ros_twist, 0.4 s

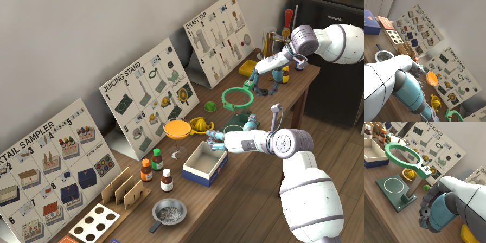R 604 -373 122, 0 -1 -100, 99 15 0, 24, tips 21 35 152, 34 78 154, 9 81 154. L 643 24 240, 41 -84 -35, -80 -52 31, 119, tips 21 13 152, 30 -130 154, 6 -130 154. Base. Camera 423 1129 1163, 26 -74 -63, -95 -33 0

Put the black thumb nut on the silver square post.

right_twist: {linear: {x: 0.009, y: 0.005, z: 0.151}, angular: {x: 0.00, y: 0.00, z: 0.71}}
right_gripper: {position: 0.009}
right_thumb: {thumb_x: 0.000, thumb_y: 0.000, thumb_z: 0.000}
right_index: {index_x: 0.000, index_y: 0.000, index_z: 0.000}
right_middle: {middle_x: 0.000, middle_y: -0.003, middle_z: 0.000}
left_twist: {linear: {x: 0.000, y: 0.000, z: 0.000}, angular: {x: 0.00, y: 0.00, z: 0.00}}
left_gripper: {position: 0.119}
left_thumb: {thumb_x: 0.000, thumb_y: 0.000, thumb_z: 0.000}
left_index: {index_x: 0.000, index_y: 0.000, index_z: 0.000}
left_middle: {middle_x: 0.000, middle_y: 0.000, middle_z: 0.000}
cmd_vel: {linear: {x: 0.000, y: 0.000}, angular: {z: 0.000}}
